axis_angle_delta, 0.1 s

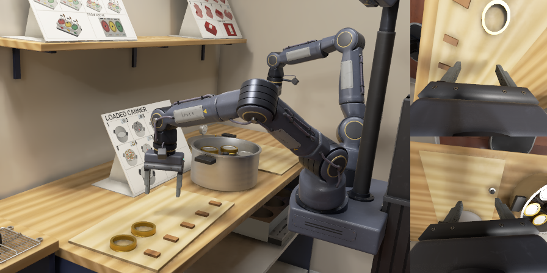R 431 -338 232, 0 0 -100, -17 99 0, 76. L 471 417 96, 0 -1 -100, 92 40 0, 82. Base. Camera -241 1505 613, 46 -85 -25, -87 -49 7

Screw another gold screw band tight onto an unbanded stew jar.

right position: 0.0 0.0 0.0
left position: -0.5 5.3 -1.9; rotation: 0.00 0.00 1.00 12.5
base: 0.0 0.0 0.0
